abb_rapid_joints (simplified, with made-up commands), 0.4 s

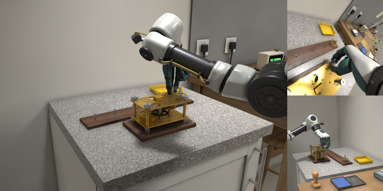R joints 30 15 77 -23 -100 73, 502 -447 975, 0 1 -100, 7 -100 -1, 14, tips 15 29 125, 24 60 126, 7 58 125, -10 41 65, -21 39 59. Torso joints 440. Base. Camera 198 306 1227, 45 -83 -32, -88 -48 0
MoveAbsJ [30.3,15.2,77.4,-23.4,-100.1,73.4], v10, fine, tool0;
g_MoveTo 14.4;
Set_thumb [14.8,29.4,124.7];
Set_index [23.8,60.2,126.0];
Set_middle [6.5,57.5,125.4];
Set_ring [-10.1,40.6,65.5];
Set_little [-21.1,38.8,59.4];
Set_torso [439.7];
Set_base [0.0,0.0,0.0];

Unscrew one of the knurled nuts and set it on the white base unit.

MoveAbsJ [15.9,30.4,96.7,11.7,-80.8,32.0], v400, fine, tool0;
g_MoveTo 0.0;
Set_thumb [17.0,55.5,115.5];
Set_index [21.2,45.0,120.3];
Set_middle [5.3,49.7,120.0];
Set_ring [-10.1,40.6,61.2];
Set_little [-20.2,39.3,54.8];
